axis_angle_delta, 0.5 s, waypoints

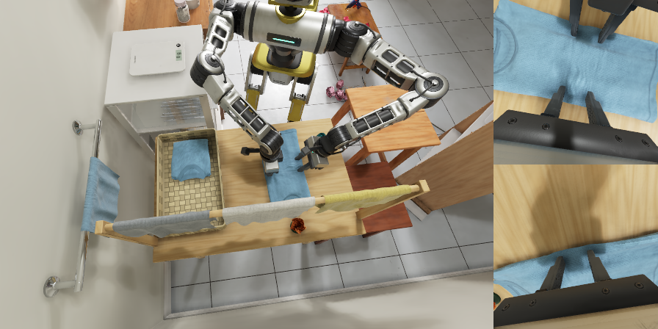R 474 52 16, -2 5 -100, -93 -37 0, 43. L 428 165 19, 16 -40 -90, -93 -37 0, 39. Base. Camera 838 57 885, -38 -10 -92, -25 97 0

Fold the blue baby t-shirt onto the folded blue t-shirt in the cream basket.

right position: 0.8 0.2 -0.2; rotation: -0.35 0.74 0.57 0.1; gripper: 2.2
left position: 0.7 0.3 -0.1; rotation: 0.85 0.11 -0.51 0.1; gripper: 2.2
base: 0.0 0.0 0.0
